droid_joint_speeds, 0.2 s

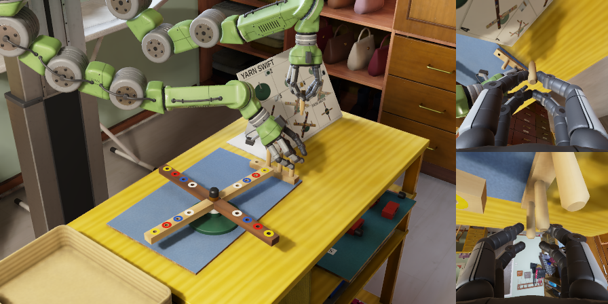R joints -42 49 9 35 148 59 97, 689 278 88, 65 29 -70, -41 91 0, 24, tips 18 -20 146, 18 20 147, -18 20 147, -18 -20 146. L joints 22 38 64 14 67 -142 -97, 631 376 236, 15 -14 -98, 70 72 0, 7, tips 18 12 146, 18 -11 146, -18 -3 145, -18 6 145. Torso joints 709. Base. Camera 1481 -918 987, -56 64 -53, 75 67 1

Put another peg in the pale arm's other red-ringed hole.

[0.00, -0.01, 0.01, 0.01, 0.00, 0.01, -0.01, 0.81, 0.000, 0.000, 0.000, 0.000, 0.000, 0.000, 0.000, 0.000, 0.000, 0.000, 0.000, 0.000, 0.00, 0.00, 0.00, 0.00, 0.00, 0.00, 0.00, 1.00, 0.000, 0.000, 0.000, 0.000, 0.000, 0.000, 0.000, 0.000, 0.000, 0.000, 0.000, 0.000, 0.000, 0.000, 0.000, 0.00]
